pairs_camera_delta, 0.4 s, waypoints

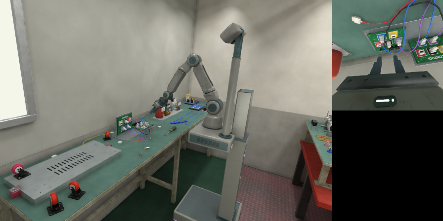R -123 13 1725, -62 62 48, -53 12 -84, 33. Base. Camera 658, 6 -96 -28

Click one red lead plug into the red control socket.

position x=-37 y=-34 z=-72 rotation rx=-21.8 ry=+9.8 rz=+6.4 | base forward=+0 left=+0 turn_left=+0.0
